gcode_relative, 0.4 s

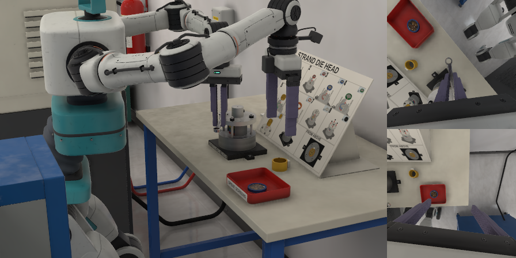R 480 -345 225, 0 0 -100, 0 -100 0, 128. L 414 2 118, 1 -1 -100, -92 38 -1, 12. Base. Camera 0 -1728 706, 18 93 -32, 98 -20 -2

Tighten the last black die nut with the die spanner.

T2 G91 G1 X-16.5 Y8.3 Z0.1 A-0.1 B0.0 C-10.4 S0.0
